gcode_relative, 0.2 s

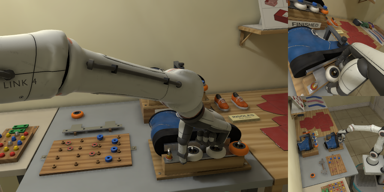R 510 -251 83, 9 10 -99, 78 -62 1, 46, tips 22 18 177, 22 109 178, 9 63 94, -14 59 84, -32 58 74. Base. Camera -110 -239 516, 90 20 -38, 19 -98 -5

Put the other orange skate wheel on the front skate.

G91 G1 X-0.3 Y-0.1 Z0.7 A0.0 B0.0 C0.0 S45.8
M100 (thumb) -0.4 2.7 0.0
M100 (middle) 0.0 -0.3 4.8
M100 (ring) 0.1 -1.0 5.8
M100 (little) 0.8 -2.2 4.2
